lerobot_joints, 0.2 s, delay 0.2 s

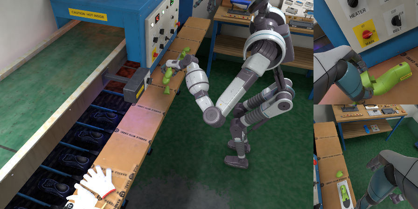R joints 165 52 -110 120 -62 110 22, 551 -250 490, 42 13 -90, -62 -68 -39, 119, tips 21 -14 152, 30 130 154, 6 130 155. L joints 54 43 -39 127 15 -74 59, 683 126 112, 27 -17 -95, -96 -2 -28, 49, tips 21 -22 153, 29 -91 155, 6 -91 154. Torso joints 438. Base. Camera 198 1692 1274, 26 -69 -67, -94 -35 0
{"right_j1.pos": 165.2, "right_j2.pos": 51.9, "right_j3.pos": -109.9, "right_j4.pos": 120.3, "right_j5.pos": -62.1, "right_j6.pos": 109.6, "right_j7.pos": 21.7, "right_grip.pos": 100, "right_thumb_x.pos": 21.3, "right_thumb_y.pos": -13.6, "right_thumb_z.pos": 151.9, "right_index_x.pos": 29.9, "right_index_y.pos": 129.6, "right_index_z.pos": 153.6, "right_middle_x.pos": 5.8, "right_middle_y.pos": 130.3, "right_middle_z.pos": 154.5, "left_j1.pos": 53.8, "left_j2.pos": 42.7, "left_j3.pos": -39.4, "left_j4.pos": 127.4, "left_j5.pos": 15.0, "left_j6.pos": -73.7, "left_j7.pos": 58.8, "left_grip.pos": 41, "left_thumb_x.pos": 20.6, "left_thumb_y.pos": -21.8, "left_thumb_z.pos": 153.0, "left_index_x.pos": 29.5, "left_index_y.pos": -91.4, "left_index_z.pos": 154.8, "left_middle_x.pos": 5.6, "left_middle_y.pos": -90.7, "left_middle_z.pos": 154.1, "t1.pos": 437.6, "forward.pos": 0.0, "left.pos": 0.0, "turn_left.pos": 0.0}

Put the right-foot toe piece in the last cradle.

{"right_j1.pos": 165.2, "right_j2.pos": 52.0, "right_j3.pos": -109.9, "right_j4.pos": 120.4, "right_j5.pos": -62.2, "right_j6.pos": 109.5, "right_j7.pos": 21.7, "right_grip.pos": 100, "right_thumb_x.pos": 21.2, "right_thumb_y.pos": -13.5, "right_thumb_z.pos": 151.9, "right_index_x.pos": 30.0, "right_index_y.pos": 129.5, "right_index_z.pos": 153.6, "right_middle_x.pos": 5.7, "right_middle_y.pos": 130.2, "right_middle_z.pos": 154.5, "left_j1.pos": 58.8, "left_j2.pos": 29.8, "left_j3.pos": -45.8, "left_j4.pos": 124.2, "left_j5.pos": 9.5, "left_j6.pos": -83.6, "left_j7.pos": 59.2, "left_grip.pos": 29, "left_thumb_x.pos": 21.4, "left_thumb_y.pos": -34.1, "left_thumb_z.pos": 151.2, "left_index_x.pos": 29.2, "left_index_y.pos": -82.3, "left_index_z.pos": 153.4, "left_middle_x.pos": 5.7, "left_middle_y.pos": -87.4, "left_middle_z.pos": 153.3, "t1.pos": 438.1, "forward.pos": 0.0, "left.pos": 0.1, "turn_left.pos": 0.0}
